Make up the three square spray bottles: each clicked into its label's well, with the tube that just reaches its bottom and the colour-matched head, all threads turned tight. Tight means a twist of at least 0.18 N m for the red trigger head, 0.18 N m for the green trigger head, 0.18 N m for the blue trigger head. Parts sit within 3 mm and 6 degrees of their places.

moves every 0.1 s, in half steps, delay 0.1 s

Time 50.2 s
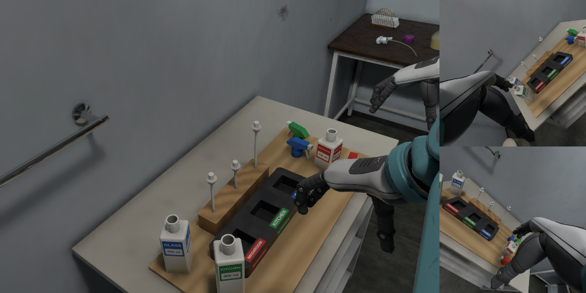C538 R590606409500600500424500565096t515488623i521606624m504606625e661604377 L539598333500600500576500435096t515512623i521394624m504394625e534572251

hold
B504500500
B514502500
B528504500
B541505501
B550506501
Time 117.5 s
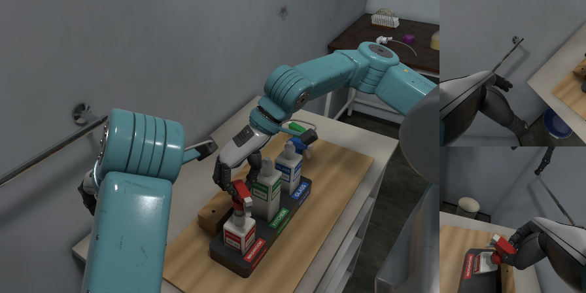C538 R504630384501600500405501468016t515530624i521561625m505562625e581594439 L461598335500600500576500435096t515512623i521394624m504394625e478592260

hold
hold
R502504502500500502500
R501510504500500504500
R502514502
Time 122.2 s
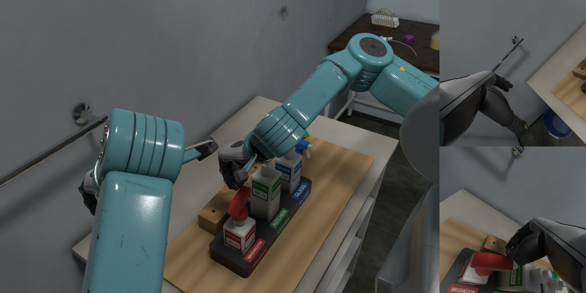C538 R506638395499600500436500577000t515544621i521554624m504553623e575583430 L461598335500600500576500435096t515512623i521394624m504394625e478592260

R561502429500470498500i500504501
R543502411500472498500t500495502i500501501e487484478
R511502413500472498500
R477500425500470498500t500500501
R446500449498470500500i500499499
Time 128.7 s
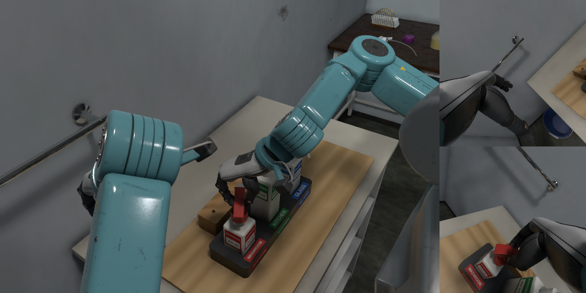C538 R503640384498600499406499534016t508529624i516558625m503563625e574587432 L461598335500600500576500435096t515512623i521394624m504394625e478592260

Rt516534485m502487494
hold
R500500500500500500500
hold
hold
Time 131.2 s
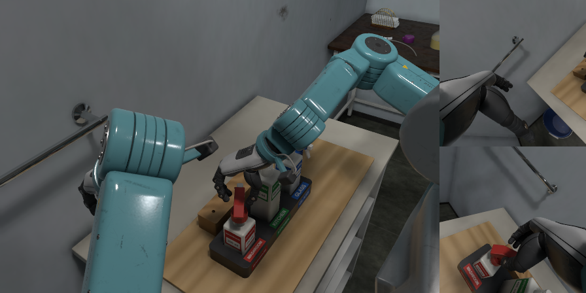C538 R504636384499600499406499533033t514523624i521571625m504571625e576586432 L461598335500600500576500435096t515512623i521394624m504394625e478592260

R526432550500484498500
R541452574500478498500e574494550
R549478589500472500500
R551498593500468500500
R551512593500468498500
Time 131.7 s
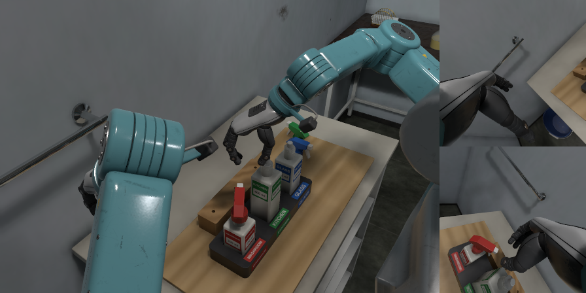C538 R512621399499600499402499518033t515523624i521571625m504571625e592583442 L462598335500600500576500435096t515512623i521394624m504394625e478592260

R551520593500468498500
R551524593500468500500
R551528591500470500500e582542524
R551532591500470498500e571534515
R549536589502468498500
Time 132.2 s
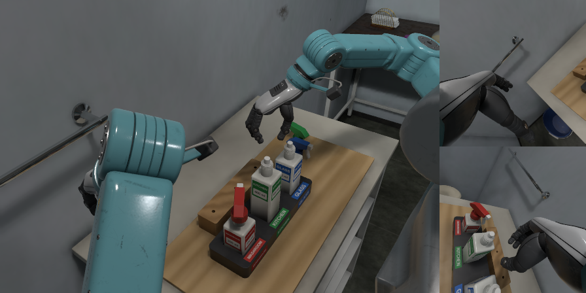C538 R527627426499600499401499486033t515523624i521571625m504571625e619598454 L462598335500600500576500435096t515512623i521394624m504394625e478592260

R549536589502468498500
R549538589500468498500
R547542589500468500500
R546544586502468500500
R546548584502468498500
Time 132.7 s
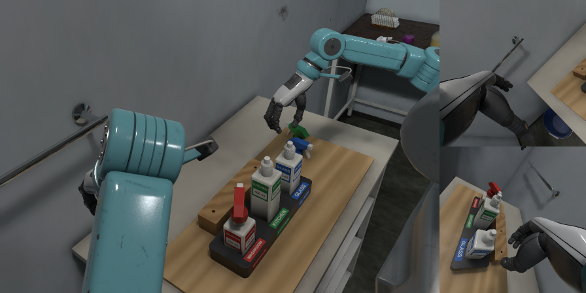C538 R539636447500600499408499461033t515523624i521571625m504571625e628606455 L462598335500600500576500435096t515512623i521394624m504394625e478592260

R546552582502468498500
R545560578502468500500e496516501
R539566571502468500500
R533572559502470498500
R523570541502474498500
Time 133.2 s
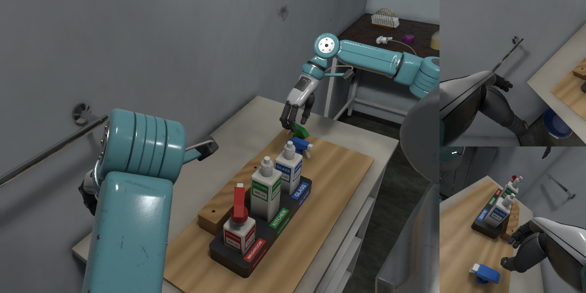C538 R551653470500600499425500434033t515523624i521571625m504571625e627613455 L462598335500600500576500435096t515512623i521394624m504394625e478592260

R513554524502482500500
R505534509502488500500
R500514502
R500504500
hold
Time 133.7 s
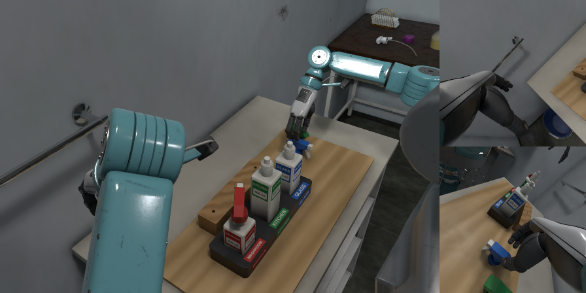C538 R554663475500600500434500425033t515523624i521571625m504571625e624616455 L462598335500600500576500435096t515512623i521394624m504394625e478592260

hold
R496516500t501504500i500497500m500496500
R494530497498502500500i500496500m500495500
R496538498t500504500i500496500m500495500
R498534500500500500500t500504500i500496500m500495500
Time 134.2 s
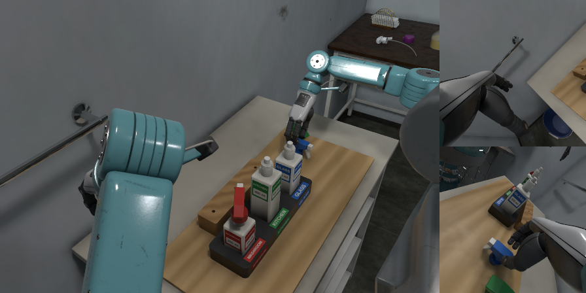C538 R553669474500600499433500425025t515526624i521567625m504566625e624619455 L461598335500600500576500435096t515512623i521394624m504394625e478592260

R500520500i500496500m500495500
Rt500504500i500496500m500495500
Rt500499500i500496500m500498500
Ri500496500m500501500
Rt500505499i500498499m500498499
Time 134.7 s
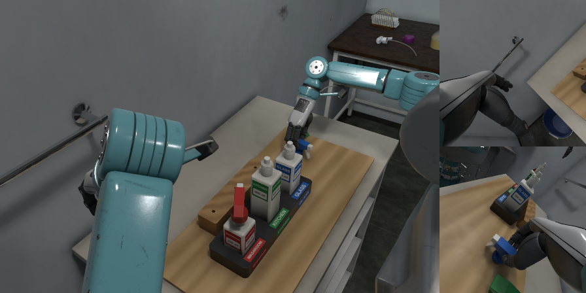C538 R553671474500600500434500425020t515527624i521562625m504562626e624620455 L462598335500600500576500435096t515512623i521394624m504394625e478592260

Rt501516496i500493498m500494498
R500498500t502525492i500488495m501491497
R500486500t503526490i499485494m501491496
R499466496t502525491i499484494m501490496
R492440483500504500500e510470503
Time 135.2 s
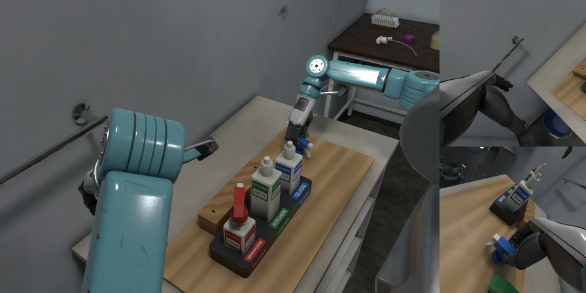C538 R553668474500600500434500425016t515530624i521562625m504562625e624619455 L462598335500600500576500435096t515512623i521394624m504394625e478592260

R486418464500506500500
R484408450500510500500
R479408439500512500500
R478412433500512500500
R477414429498512500500
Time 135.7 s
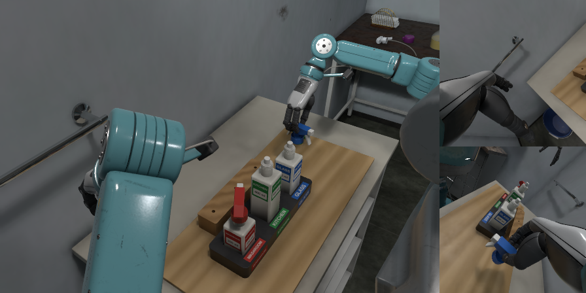C538 R549647462500600501428501431016t515530624i521561625m505562625e628611455 L462598335500600500576500435096t515512623i521394624m504394625e478592260

R475416428498512500500e494464499
R475418426500512500500e490462499
R473422422500512502500e484464498
R474428420498512502500e478468497
R475448426498510500500e476474497
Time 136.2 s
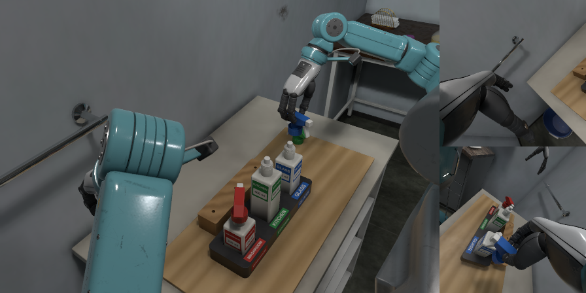C538 R542625442500600501421501439016t515530624i521561625m505562625e626602455 L462598335500600500576500435096t515512623i521394624m504394625e478592260

R478474435500508500500e478482497
R485502458500506500500e492496499
R494520481498504502500e504504500
R499520494
hold
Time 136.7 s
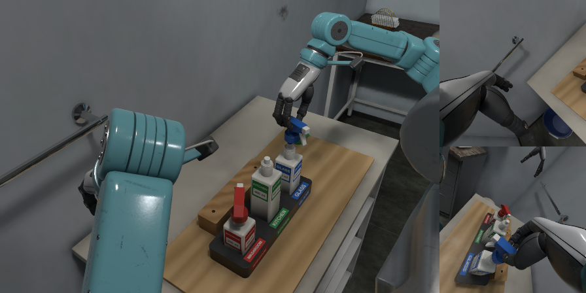C538 R538623430500600500417500444016t515530624i521561625m505562625e623599454 L462598335500600500576500435096t515512623i521394624m504394625e478592260

R500500500500500500500
hold
hold
R500504502
R498508504500500502500
R500514504
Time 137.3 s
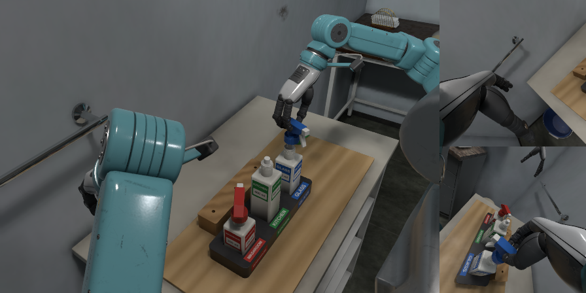C538 R538624431500600500417500444016t515530624i521561625m505562625e623600454 L462598335500600500576500435096t515512623i521394624m504394625e478592260

R500518502
R500520500
R500520500
R500520500t503525491i499485495m500489496
R500520500500506500500
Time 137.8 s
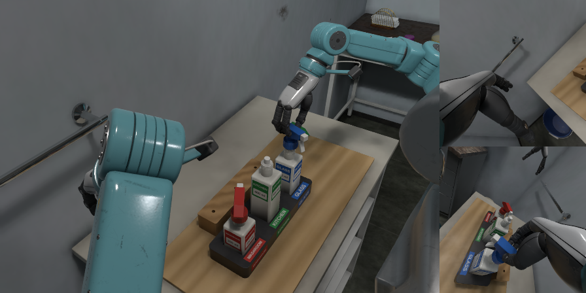C538 R538628431499600500417499444016t515530624i521561625m505562625e624602455 L462598335500600500576500435096t515512623i521394624m504394625e478592260

R500514500500544500500
R502506502500584498500
R504502502500602500500
R504502502500606500500e505468495
R504502502500608500500
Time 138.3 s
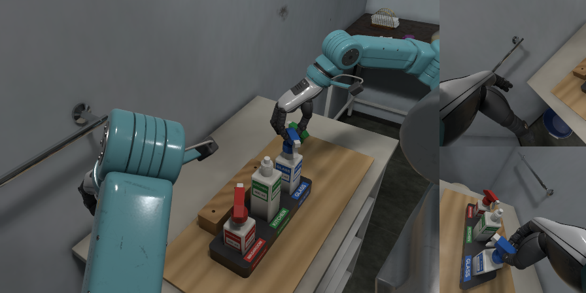C538 R538630431500600500400500491016t516531624i521562625m504561626e629600454 L461598335500600500576500435096t515512623i521394624m504394625e478592260

R504502500502608500500t502520493i499487495m500491496
R506504501502610500500t500508498i500495498m500497498
R506502501500606500500t500499500i500501500m500501500e417460486
R506502501502570500500
R504502500502528498500i500499500m500499500
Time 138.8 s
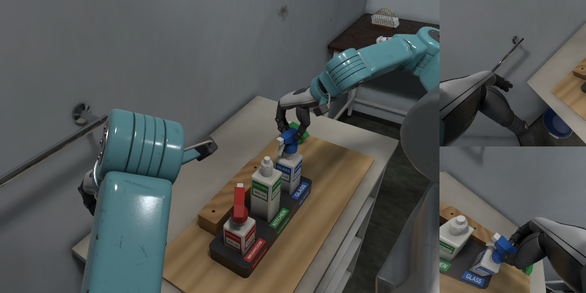C538 R538631431499600500436499577018t516530624i521564625m504563626e616591452 L461598335500600500576500435096t515512623i521394624m504394625e478591260

hold
hold
R502500500t499497500i500501500m500501500
R502494500t499493500i499505499m500507499
R502474500498502500500i499506499
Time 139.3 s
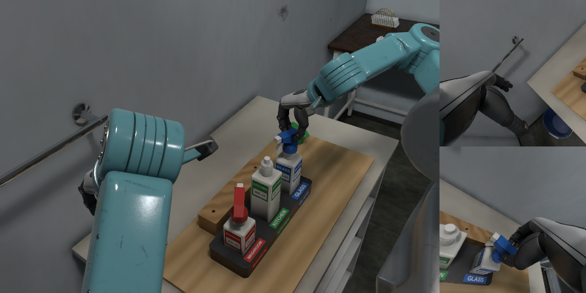C538 R539631431500600501446499584022t516528624i522565626m504565626e612589451 L461598335500600500576500435096t515512623i521394624m504394625e479591260

R500456496t499497500
R500462470i500501500m500501500
R499480441t500504500i500499501m500497500e466470482
R499498427t500509500i500493501m500491500e465458475
R498510431t500512500i500489500m500488500e465462475
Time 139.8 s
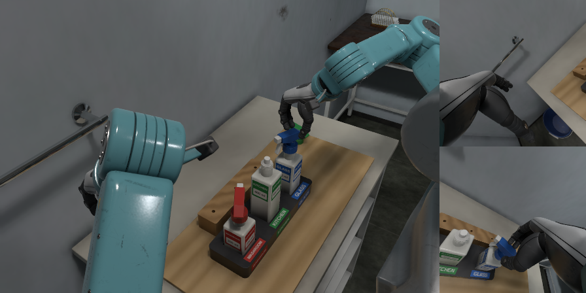C538 R539623423500600501447499585029t515525624i521569625m504569625e609584449 L462598335500600500576500435096t515512623i521394624m504394625e478591260

R499526456t500502499i500497499m500499499e473486487
R498538486498498500500t501510497i500493497m500497498e486508498
R476530511498492500500t500502500i500496500m500496500
R458514529498486500500t500500501i500498501m500497501
R455504553500476500500t499499502i500499502m500497501
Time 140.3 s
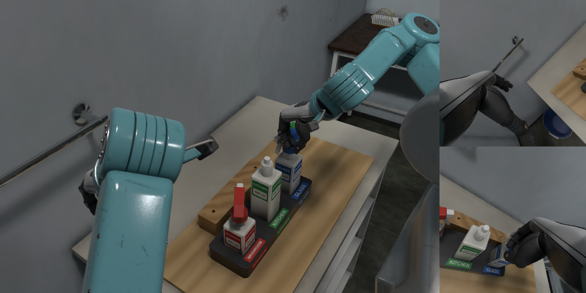C538 R535630417500600500444500583008t516536623i521559625m504558625e603581446 L462598335500600500576500435096t515512623i521394624m504394625e478592260

R466502576500470500500t500503499i500498499m500499500
R488502593500466500500t501514495i500491496m500496498
R510500596500466502500t500501500i500499500m500501500
R537500577500466502500
R559500548500466500500m500503502
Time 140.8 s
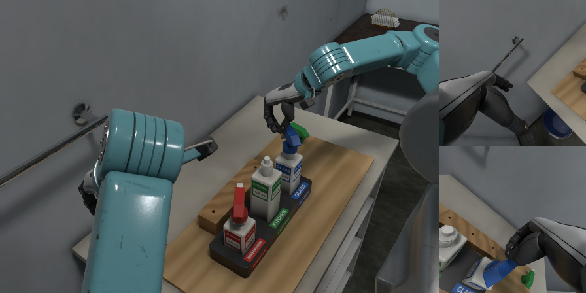C538 R532630438501600500423501564000t516541623i521555625m504556624e615590452 L461598335500600500576500435096t515512623i521394624m504394625e478592260

R574502507500466500500t498496502m500501501
R580500474500466500500t499496501
R576500443500466500500t499497501
R562500425500466500500
R526502421500466500500
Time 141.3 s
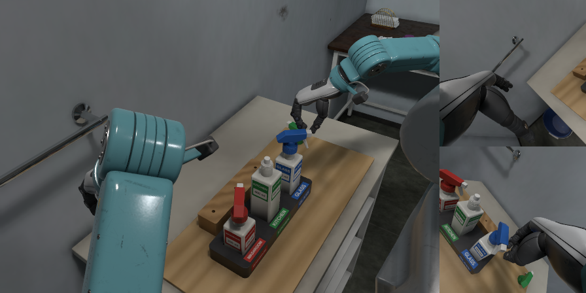C538 R552631431500600501406500533008t515535625i521557626m504558625e641597452 L462598335500600500576500435096t515512623i521394624m504394625e478592260

R487502426498466498500t500501500
R453502444498466498500i501500500e442484509
R432502465498464500500e433486506
R421502500498466500500t501501499
R419502532500466500500
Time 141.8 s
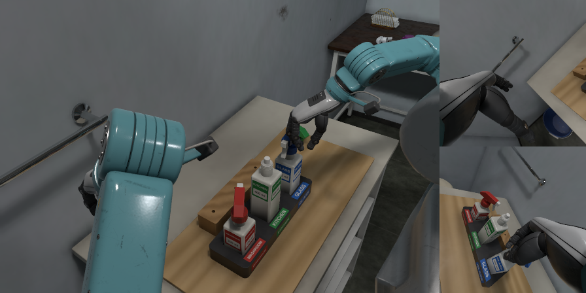C538 R542631419501600500400501505006t515536625i522557626m504557625e631595453 L462598335500600500576500435096t515512623i521394624m504394625e478592260

R426502559500466500500
R441500571500466502500
R476500576500466502500
R517502573500466500500t498499501
R557502558500466500500
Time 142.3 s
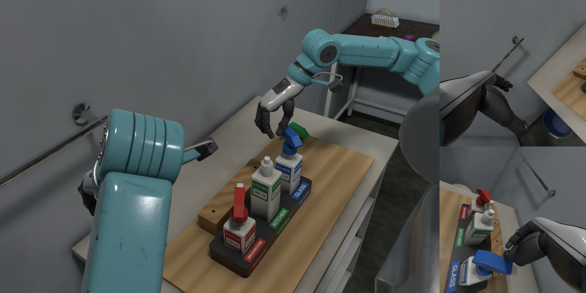C538 R529631435501600500403501474005t517538624i522557626m504558625e620599454 L461598335500600500576500435096t515512623i521394624m504394625e478592260

R584502537502466502500t498498501e568512500
R595502512502466500500
R590500489500466500500
R565500460500466498500i499500500
R536502436500466498500t501500500
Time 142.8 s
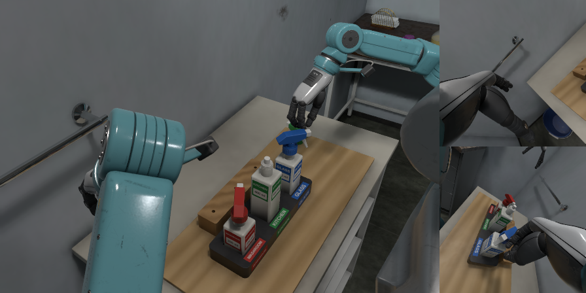C538 R552631438500600500418500443006t514536625i521557626m504558625e637603454 L462598335500600500576500435096t515512623i521394624m504394625e478592260

R501502426500466498500
R472502430498466498500
R440502446498464500500e417488506
R418502466498466500500e393490501
R411500485500470500500e390496494
